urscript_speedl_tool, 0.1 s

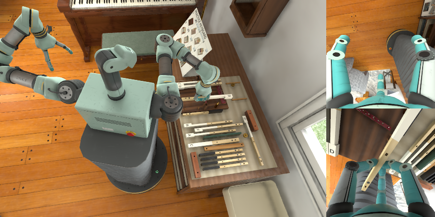R 268 939 578, 0 100 -1, 10 -1 -99, 7, tips 0 -16 145, 6 7 142, -5 7 142. L -553 782 724, 0 100 0, 86 0 51, 142, tips 0 82 147, 71 -41 147, -71 -41 147. Base. Camera 1082, 4 88 47, 100 -5 0

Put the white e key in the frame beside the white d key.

speedl(in_tool([0.000, 0.000, 0.000, 0.00, 0.00, 0.00]), a=5) # right
rq_move(233) # right
set_thumb([0.000, 0.000, 0.000]) # right
set_index([0.000, 0.000, 0.000]) # right
set_middle([0.000, 0.000, 0.000]) # right
speedl(in_tool([0.000, 0.000, 0.000, 0.00, 0.00, 0.00]), a=5) # left
rq_move(0) # left
set_thumb([0.000, 0.000, 0.000]) # left
set_index([0.000, 0.000, 0.000]) # left
set_middle([0.000, 0.000, 0.000]) # left
set_base([0.000, 0.000, 0.21])
